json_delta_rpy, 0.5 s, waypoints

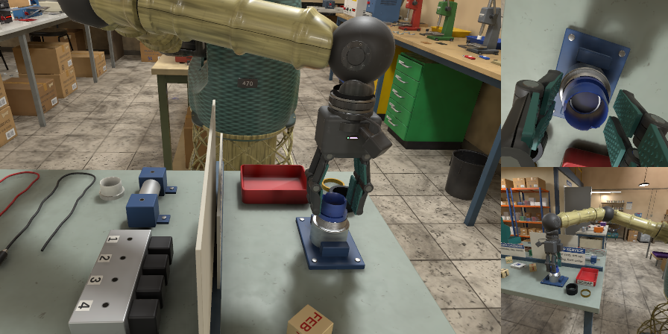R 800 119 953, 0 0 -100, 2 -100 0, 55. Base. Camera 1298 -52 1270, -88 6 -46, 5 100 4

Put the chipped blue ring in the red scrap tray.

{"arm": {"position": {"x": -0.6, "y": -0.6, "z": 5.5}, "rotation": {"roll": -0.2, "pitch": 0.1, "yaw": -0.1}, "grip": 0.32}, "base": {"forward": 0.7, "left": 0.0, "turn_left": 0.0}}
